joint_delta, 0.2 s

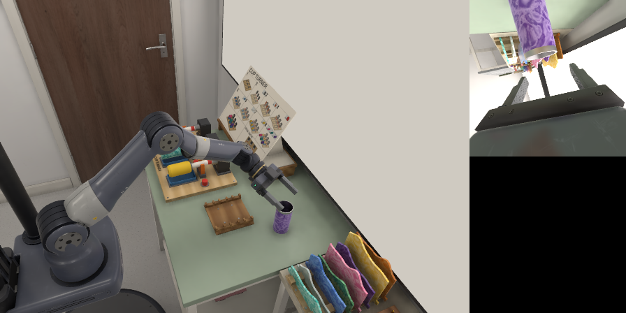R joints -12 62 58 -77 64 -68, 736 -53 160, 46 -80 -39, 86 51 -2, 86. Torso joints 538. Base. Camera 255 -669 977, 31 70 -65, 93 -37 5

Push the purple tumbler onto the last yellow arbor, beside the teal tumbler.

R506519490474502530500 B500500500
